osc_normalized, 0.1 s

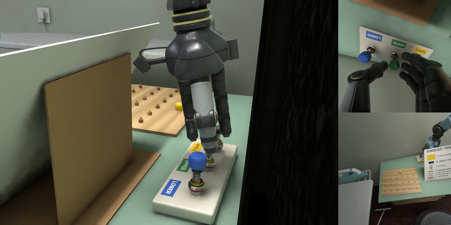R 793 -41 854, 20 2 -98, -15 99 -1, 34, tips 0 -30 176, 30 26 178, 0 27 179, -30 25 178. Camera 843 -566 1077, -21 92 -34, 97 23 2

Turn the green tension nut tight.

[0.004, -0.001, 0.000, 0.004, -0.001, 0.243, 0.54, 0.000, 0.000, 0.000, 0.000, 0.000, 0.000, 0.000, 0.000, 0.000, 0.000, 0.007, -0.002]
